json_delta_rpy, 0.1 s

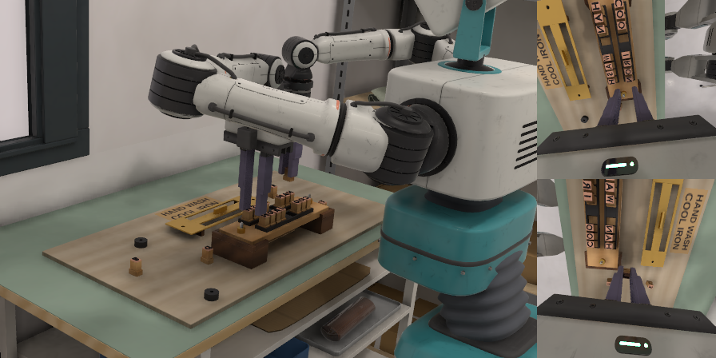R 492 -87 119, 1 0 -100, 100 2 1, 15. L 398 130 115, 0 0 -100, -100 -8 0, 27. Base. Camera -451 1110 615, 61 -73 -32, -75 -66 8

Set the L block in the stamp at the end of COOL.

{"right": {"position": {"x": -19.8, "y": 21.9, "z": 1.3}, "rotation": {"roll": 0.0, "pitch": 0.0, "yaw": 0.9}, "grip": 0.06}, "left": {"position": {"x": 5.8, "y": 16.9, "z": 0.3}}}
